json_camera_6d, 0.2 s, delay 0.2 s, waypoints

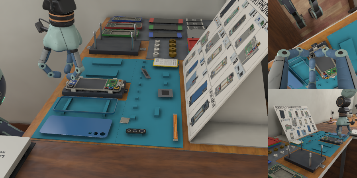R -185 -35 818, -7 85 53, 92 -15 37, 19, tips 0 -17 133, 15 9 132, -16 9 133. Base. Camera 399, 0 -88 -47
{"arm": {"position": [-0.185, -0.035, 0.818], "rotation": [-0.390, -0.508, 0.768, 0.918, -0.151, 0.366], "gripper": 0.019, "thumb": [0.000, -0.017, 0.133], "index": [0.015, 0.009, 0.132], "middle": [-0.016, 0.009, 0.133]}, "base": [0.000, 0.000, 0.000]}

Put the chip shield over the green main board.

{"arm": {"position": [-0.175, -0.030, 0.809], "rotation": [-0.390, -0.508, 0.768, 0.918, -0.151, 0.366], "gripper": 0.026, "thumb": [0.000, -0.021, 0.132], "index": [0.019, 0.011, 0.132], "middle": [-0.019, 0.011, 0.132]}, "base": [0.000, 0.000, 0.000]}
